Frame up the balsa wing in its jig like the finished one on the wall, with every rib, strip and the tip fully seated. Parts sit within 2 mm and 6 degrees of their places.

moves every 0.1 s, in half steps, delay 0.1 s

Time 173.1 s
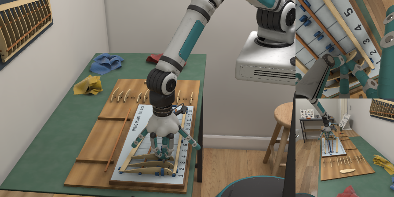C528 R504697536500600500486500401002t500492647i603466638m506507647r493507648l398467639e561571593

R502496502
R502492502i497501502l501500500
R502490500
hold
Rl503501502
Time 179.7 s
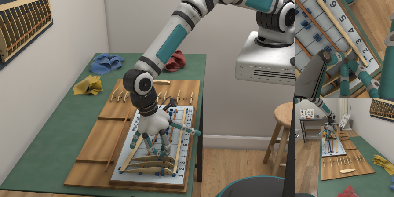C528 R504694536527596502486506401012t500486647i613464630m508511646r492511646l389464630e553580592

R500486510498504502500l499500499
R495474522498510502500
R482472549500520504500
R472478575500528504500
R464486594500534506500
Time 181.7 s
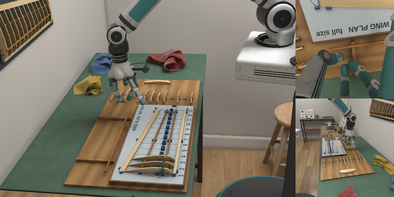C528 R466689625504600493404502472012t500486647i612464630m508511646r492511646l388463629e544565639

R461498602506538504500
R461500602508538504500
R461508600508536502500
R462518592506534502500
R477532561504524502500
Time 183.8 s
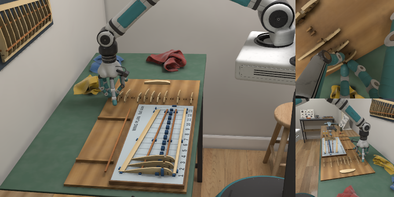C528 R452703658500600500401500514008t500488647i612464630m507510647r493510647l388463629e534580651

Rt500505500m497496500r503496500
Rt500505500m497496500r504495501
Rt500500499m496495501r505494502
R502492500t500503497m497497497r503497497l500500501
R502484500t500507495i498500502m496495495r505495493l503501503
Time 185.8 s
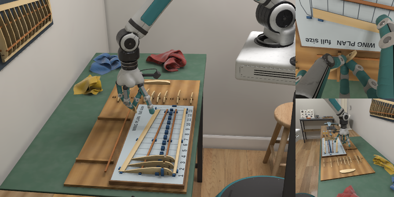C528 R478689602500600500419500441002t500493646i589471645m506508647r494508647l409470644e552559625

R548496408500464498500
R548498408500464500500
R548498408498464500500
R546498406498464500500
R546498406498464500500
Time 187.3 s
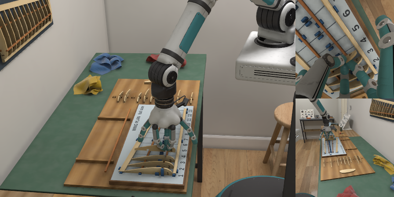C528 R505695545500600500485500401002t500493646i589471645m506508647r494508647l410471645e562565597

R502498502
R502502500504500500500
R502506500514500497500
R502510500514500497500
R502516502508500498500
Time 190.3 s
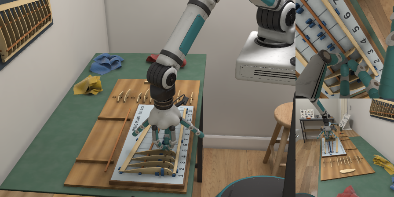C528 R506694545502600508485508401011t500486646i611464631m508511647r492511647l391464633e562567595

hold
R500490506500502500500l498499498
R501478512500506500500
R498474532498516500500l496499496
R493478558498526502500l498500498
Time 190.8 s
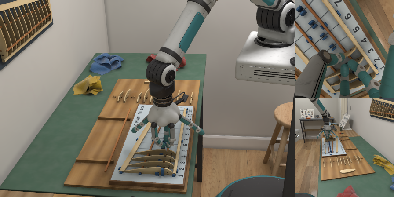C528 R505691548503600507480508402011t500486646i612463629m508511647r492511647l388463630e562564598

R486482579498532502500l499500499
R484490587498536500500l498499498
R486496591500536500500l497499497
R486498593500536500500
R486496593500536502500l499500499
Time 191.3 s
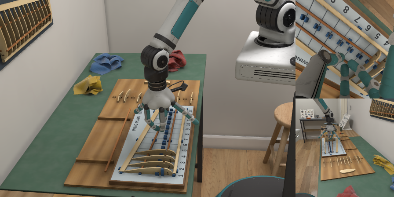C528 R501689570504600505450506414011t500486646i612463629m508511647r492511647l388464630e561557610

R486498593498538502500l499500498
R486498591498538502500
R484498593500536502500l497499497
R486498591500536502500l498499498
R486498591500538502500
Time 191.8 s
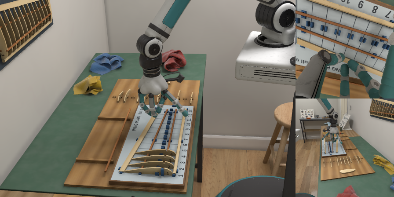C528 R496689595503600502423504436011t500486646i613463629m508511647r492511647l389464631e560553622

R486496591500538502500l497499497
R486498593500536502500
R486498593500536502500
R486498591500536502500
R486498591500536502500
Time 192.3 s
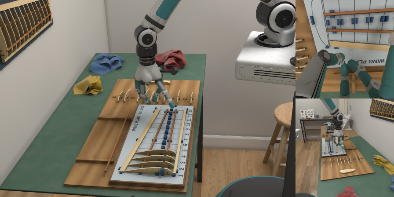C528 R493689617503600500407502463011t500486646i613463629m508511647r492511647l389464631e559551631

R486498591502536502500
R484498591502538502500
R484500591500538502500
R486506591500536502500
R488514589502536502500
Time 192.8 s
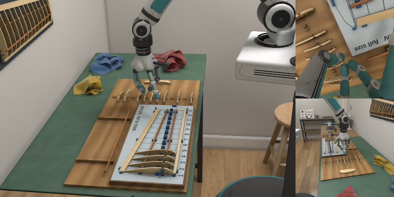C528 R487689643501600499400501500011t500486646i613463629m508511647r492511647l389464631e557552644

R491526568502530502500
R496538536502518502500
R501534512
R502516502
hold
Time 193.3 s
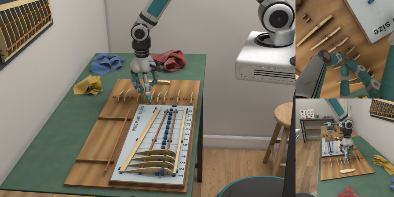C528 R486697653500600500401500514011t500486646i613463629m508511647r492511647l389464631e552556648

hold
hold
R502514502
R502528502
R502528502
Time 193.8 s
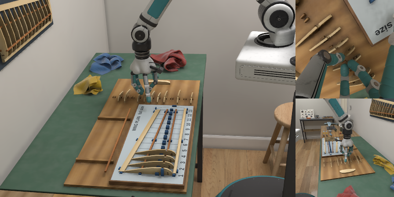C528 R486700653500600500401500514011t500486646i613463629m508511647r492511647l389464631e550558648

R502518500
R502508500
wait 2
Rt500501501m498498500r501498500l499499498
Rt500504501m496495500r503496500
Rr503495500
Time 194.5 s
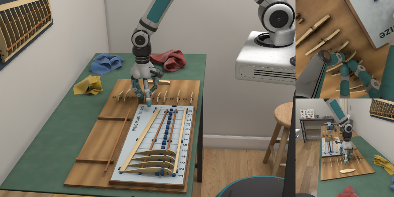C528 R486703653500600500401500514011t500487646i613463629m508511647r492511647l389464631e549560648

Rt500506500m496495500r504495500
R502496502t500506499m495494501r505494501
R502488502t500503498m496495499r505495499l496499496
R502476502t500506496i497501503m495494495r505495495l497500498
R502458500t500509494i494502505m493492491r507493492l501501501
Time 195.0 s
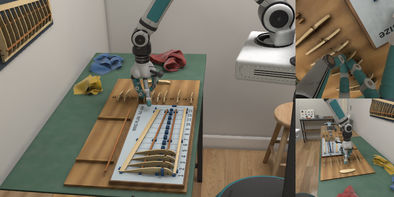C528 R486701653500600500401500514003t500490648i612463629m506507650r494507650l392464633e550558648

R504444496500498500500t500510494r506494492l504502503
R511448471500484500500i494502505l507502506
R515460443500470500500t500508495i494502505l506502505
R517476425500464500500i494502505m494492494l506502504
R518488419498464500500i494502504l505502503
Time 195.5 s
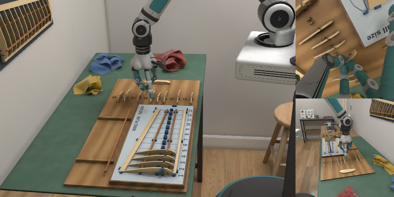C528 R488690645500600500400500500002t500492646i604466636m506507648r494507647l397466637e557552643

R520496419498464500500i494502504l503501502
R520496419500464500500i494502504l505502503
R520498419500464500500i493502504r507493495l506502504
R520498417498464500500i493502504l505501503
R520498417498464500500
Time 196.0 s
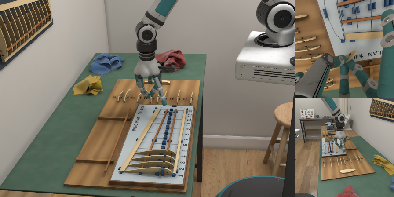C528 R492689622500600500406500467002t500492646i595469642m506507648r494507647l405469643e560550633

R520498419500464500500i496502502l501500501
R518498419500464500500
R518498419498464500500
R520498419498464500500i498501501l498500498
R520498419500464500500m494493495l496499498
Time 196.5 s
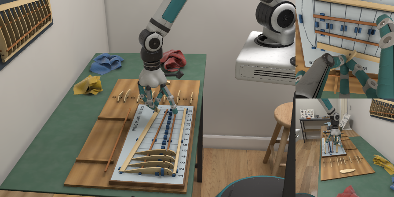C528 R497689600500600500422500437002t500492646i590471645m506507648r494507647l406469644e562551623

R518498417500464500500l497499498
R518498417498464500500l501500500
R520498419498464500500r507492494l501500500
R520498419500464500500l501500501
R520498419500462500500l503501501
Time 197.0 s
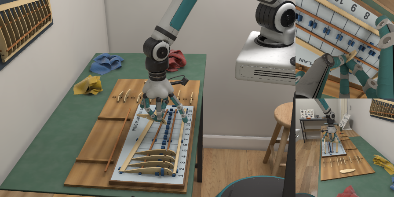C528 R502689577500600500448500415002t500492646i589471645m506507648r494507647l405469642e563554613

R520498419498462500500
R520504419498464500500l500500499
R518510423498466500500l502501501
R513522443500472500500l503501502
R508528468500480500500
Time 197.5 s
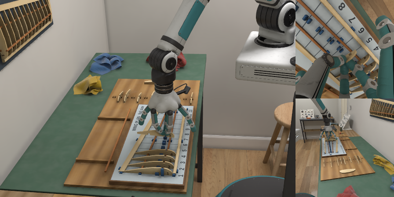C528 R506691556500600500479500402002t500492646i589471645m506507648r494507647l407470643e564559603

R505520488
R504506498498498500500
hold
hold
R502502500502500502500
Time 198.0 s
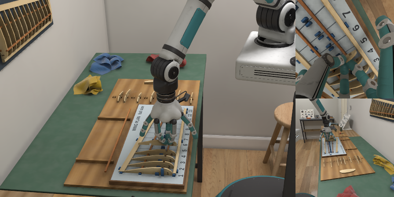C528 R507695553500600500485500401002t500492646i589471645m506507648r494507647l411471646e563561601

R502508500506500502500
R502512500506500502500
R502514502
R502514504
R502510502
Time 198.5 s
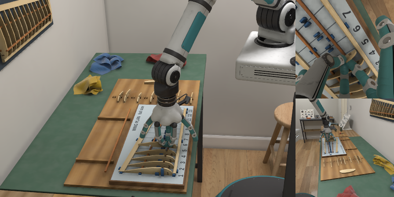C528 R507698553499600503485503401002t500492646i589471645m506507648r494507647l411471646e562563599

hold
hold
R502498502
hold
Rt500506497m496495497r506494496l499500499
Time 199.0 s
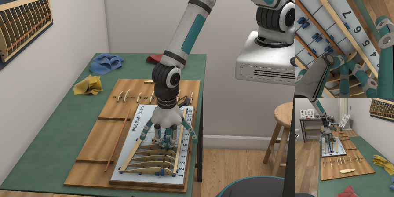C528 R507699553499600503485503401002t500492646i589471645m506507648r494507647l411471646e562564599

Rt500502499m499498499r502498499l500500499
Rt500499500m500501500r499500500l500500501
Rl500500501
Rt500499499m500501499r499501499
Rm501501499l501500500
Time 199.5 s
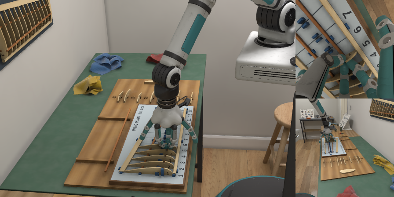C528 R507699553499600503485503401005t500490646i589471645m507509648r492508648l410471646e562564599

Rt500497500m502502500r499503500
Rt500496500m502503500r498503500
Ri503499499l497499498
Ri513496493r500501499l489497493
Ri513496492m500501499l484495490
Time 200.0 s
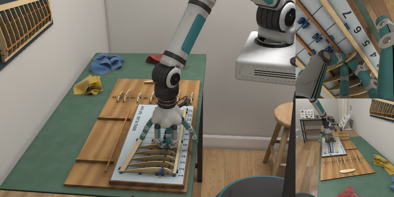C528 R507699553499600503485503401012t500486646i593470644m509511647r491511647l408470644e562564599

R502490502t500500501i513496492l484495489
R502482502i511496492l488496491
R502474502i511496491l491497493
R502472500i506498494l494498495
R502480500i504499496
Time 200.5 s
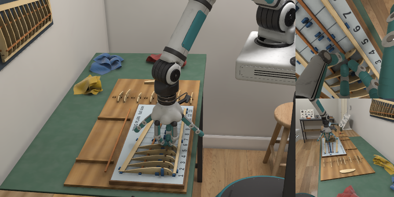C528 R507695553499600503485503401012t500486647i609465632m509512646r492511646l388464630e563561600

Ri504499496m499500500
Ri502499498l499500499
hold
R502496504500502500500i502499498
R502486510500506500500i504499496
R503476518500512500500l498499498
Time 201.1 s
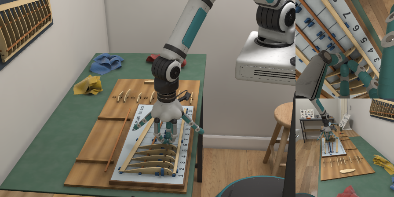C528 R507693554499600503483503402012t500486647i609465633m508512646r492511646l389464631e564560601

R506474540498522500500
R511478562498530498500i502499498
R514486575500534498500l499500499
R512492580500536500500
R512498580500536500500i504499496
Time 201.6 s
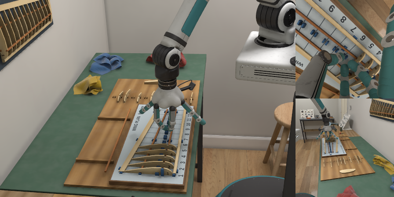C528 R509689570500600502457502410012t500486647i608465633m508512646r492511646l388464630e567553610

R514498579498536498500
R514498581498536498500l498499498
R512498582500538500500i502499498
R512498580500538500500
R514498579500536500500l500500499
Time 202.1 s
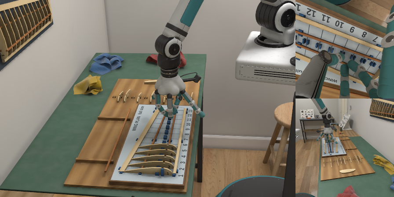C528 R512689591502600500429501430012t500486647i608465633m508512646r492511646l387463629e569547621

R514498579500536500500i504499496
R514498581500536500500
R514498581500536500500
R514498579498536500500l500500501
R514500579498536500500
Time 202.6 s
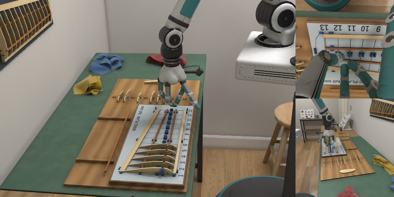C528 R515689612502600498410501457012t500486647i609465633m508512646r492511646l387464629e571543631

R512498580500536500500l500500501
R514498579500536500500
R512498580500536500500
R514500579500536500500
R514504579500538500500l499500499
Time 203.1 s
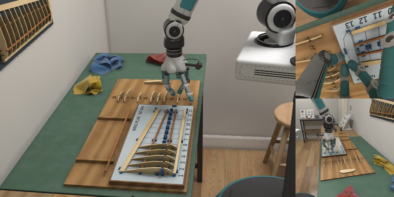C528 R518689633501600497401500490012t500486647i609465633m508512646r492511646l388464630e574541641

R514512577500536500500
R511520572500534502500
R508534546500524502500l498499498
R505540520502512500500
R502526504502504500500
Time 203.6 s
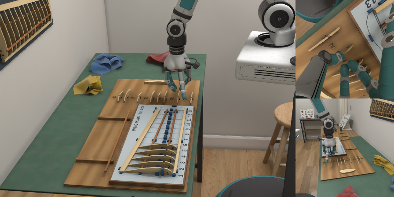C528 R520696648500600496401500515012t500486647i609465633m508512646r492511646l388464630e569544647

Rl499500499
hold
hold
R502514502
R502528502l498499498
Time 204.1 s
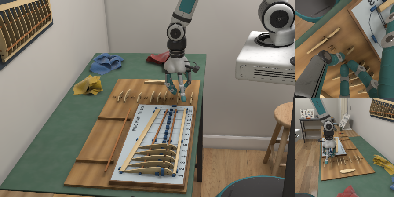C528 R520698648499600496401500515012t500486647i609465633m508512646r492511646l389464631e567545647

R502528502
R502520500l498499498
R502510500
R502502502500498500500
hold
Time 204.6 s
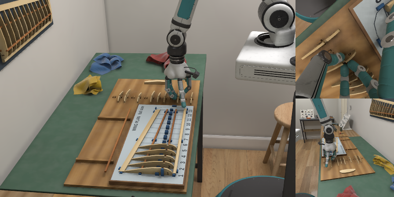C528 R520703648500600496401500515012t500486647i609465633m508512646r492511646l387463629e562548647

hold
R502498500t500502500m499499500r501499500
Rt500506500m498496500r503497500
hold
Rt500506500m497496500r503496500
Rt500505500m496495500r503496500
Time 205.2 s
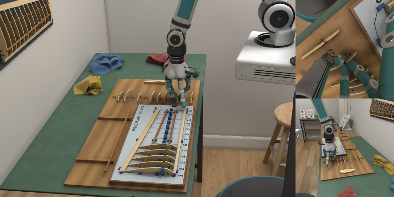C528 R520703648500600497401500515005t500491647i609465633m507509647r493509647l387463629e562548647

Rt500502499m498499499r501499499
Rt500505496i503499497m497496497r503497497l501500501
Rt500508494i501500499m495494494r505495495l504501504
R502496502t500510494i497501502m494493495r506493495l508502507
R502486502i495501504m495493495
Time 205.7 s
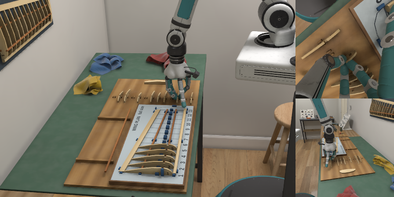C528 R520703648500600497401500515003t500493647i606466635m506508647r494508647l390464632e563548647

R502472500i495501504l507502506
R502454500500498500500l506502505
R502440494500494500500i498501501l506502504
R499448470500480500500
R493464442500468500500
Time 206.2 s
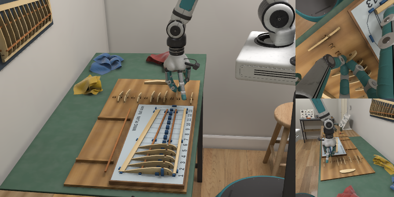C528 R520692645500600497400500508002t500493647i600468640m506508647r494508647l400467640e572542645

R491480426500462500500i496501502l505502503
R492490424500460500500i495502503l506502504
R490496424498460500500i494502503m495494496l506502504
R490498424498460500500i495502503l504502502
R492500424498462500500
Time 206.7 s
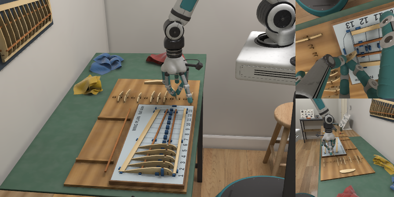C528 R517689625501600497404500472002t500493647i594470643m506508647r494508647l406469643e572542637

R492498424498462500500i496501502
R490498424498462500500l502501501
R490498424498460500500l503501501
R490498422498460500500
R492498422500462500500
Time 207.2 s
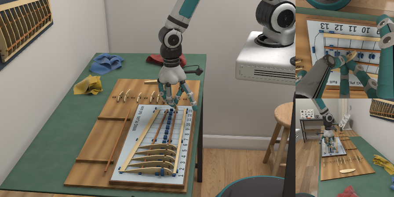C528 R514689604502600497421500439002t500493647i590471645m506508647r494508647l410471645e570545627

R492498424500462500500
R490498424498460500500
R490498424498460500500
R492498424498462500500
R492498424498462502500
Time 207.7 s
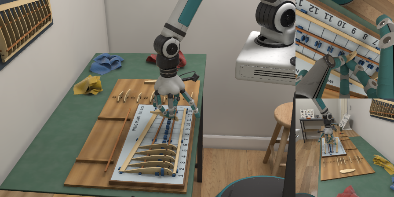C528 R511689583503600498447500415002t500493647i590471645m506508647r494508647l411471645e567550618

R490500424498460502500
R490504424500460500500
R491510428500462500500
R495522444498470500500
R498530464498478500500
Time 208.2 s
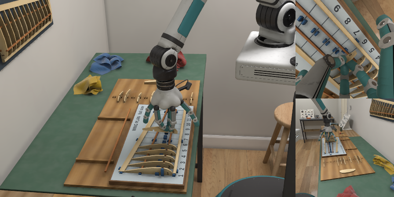C528 R508691565503600500477500403002t500493647i590471645m506508647r494508647l411471645e564555609

R499522484498488500500i499500500m495495496r506493495
hold
hold
R502496502500500502500
hold
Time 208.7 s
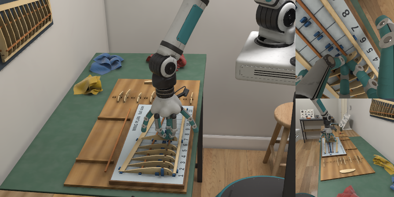C528 R508695561503600499485500401002t500493647i589471645m506508647r494508647l411471645e562559605

R502498502
hold
R502504502506496500500
R502508500512490499500
R502514500510492500500
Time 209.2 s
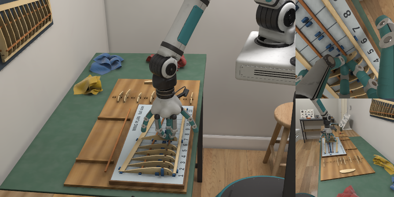C528 R508696562503600504488504401002t500493647i589471645m506508647r494508647l411471645e562560604

R504516502
R504512502
R502514500r504494496
Rm494493495
hold
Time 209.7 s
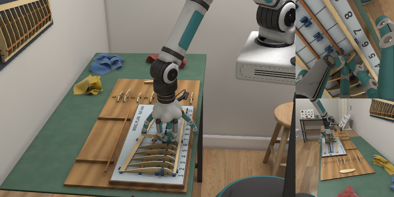C528 R508699561503600506489506401002t500493647i589471645m507508647r495508646l411471645e561562602

R500504502
hold
hold
R500496502
R500490502
